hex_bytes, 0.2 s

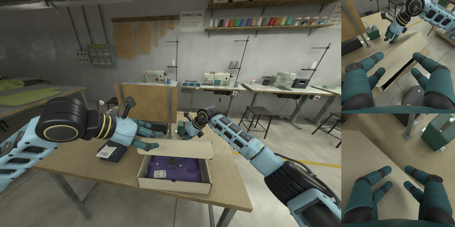R 86 420 503, -31 87 39, 78 0 62, 24, tips 18 -20 131, 19 20 131, -19 20 131, -19 -20 131. L -65 244 301, 63 58 51, 66 -6 -75, 56, tips 19 36 131, 19 -36 131, -19 -36 131, -19 36 131. Base. Camera 581, 0 48 88, 100 0 0

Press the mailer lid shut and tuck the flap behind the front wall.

800800800800800800C8580080080080080080080080080080080080081F93091684D82B8467FB800800800800800800800800800800800800800800800
